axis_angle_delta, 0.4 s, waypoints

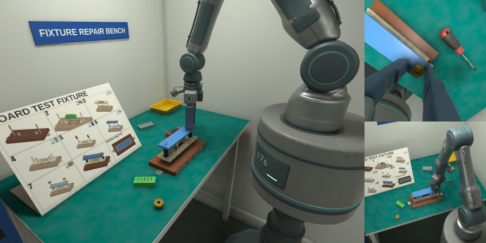R 303 -321 108, 1 0 -100, -47 -88 0, 41. Base. Camera 589 408 483, -29 -85 -43, -95 32 0

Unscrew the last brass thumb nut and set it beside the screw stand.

position: 0.0 0.2 0.0; rotation: 0.26 0.36 0.89 0.3; gripper: 2.2
base: 0.0 0.0 0.0
